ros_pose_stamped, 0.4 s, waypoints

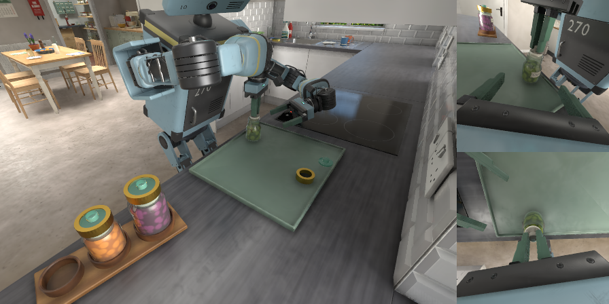R 331 -5 1032, -2 1 -100, 19 -98 -1, 14. L 391 83 989, -58 -77 -27, -80 60 1, 110. Base. Camera 742 -659 1381, -53 63 -57, 78 63 -2
right_pose: {position: {x: 0.3313, y: -0.0046, z: 1.0315}, orientation: {x: -0.995, y: -0.096, z: 0.009, w: 0.003}}
right_gripper: {position: 0.0144}
left_pose: {position: {x: 0.3912, y: 0.0825, z: 0.9889}, orientation: {x: 0.359, y: -0.711, z: 0.270, w: 0.541}}
left_gripper: {position: 0.1100}
base: {forward: 0.0000, left: 0.0000, turn_left: 0.000}

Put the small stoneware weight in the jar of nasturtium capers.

right_pose: {position: {x: 0.3315, y: -0.0046, z: 1.0057}, orientation: {x: -0.995, y: -0.096, z: 0.008, w: 0.004}}
right_gripper: {position: 0.0098}
